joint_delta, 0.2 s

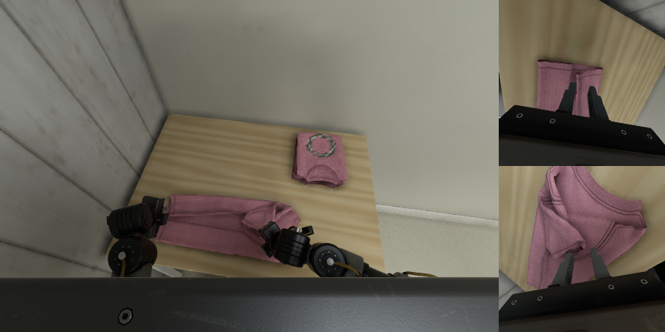R joints 6 23 -64 110 -4 -74 124, 321 -62 62, 34 19 -92, -72 -57 -38, 32. L joints -16 -3 2 118 11 -77 66, 390 281 102, 42 3 -91, 90 -18 41, 24. Torso joints 945. Base. Head 0 58. Camera 119 -1 826, 53 0 -85, 0 -100 0

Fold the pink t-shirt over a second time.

R412409722492275444412500 L500498503500498500499500 B500500500
